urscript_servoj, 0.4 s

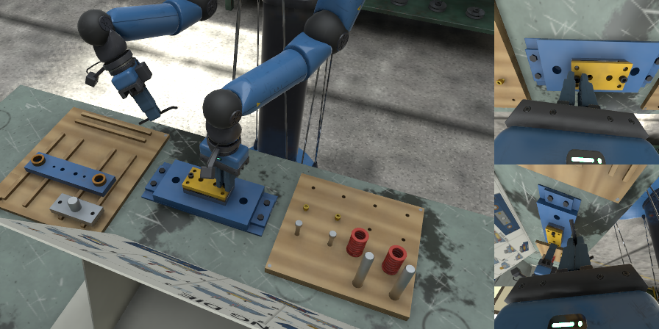R joints 26 -5 114 34 -111 -123, 402 -244 135, 15 50 -85, -92 -24 -31, 5. L joints -31 24 69 0 -93 -166, 509 -42 59, 0 0 -100, -29 -96 0, 12. Torso joints 825. Base. Camera 1111 138 842, -64 -14 -75, -22 98 1
servoj([0.4516, -0.0807, 1.9927, 0.5852, -1.9380, -2.1424]) # right
rq_move(241) # right
servoj([-0.5414, 0.4159, 1.2110, -0.0001, -1.6239, -2.8994]) # left
rq_move(222) # left
set_torso([0.825])
set_base([0.000, 0.000, 0.0000])

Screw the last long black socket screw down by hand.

servoj([0.4524, -0.0812, 1.9935, 0.5856, -1.9385, -2.1429]) # right
rq_move(255) # right
servoj([-0.5423, 0.4146, 1.2149, 0.0000, -1.6264, -2.8977]) # left
rq_move(182) # left
set_base([0.000, 0.000, 0.0001])
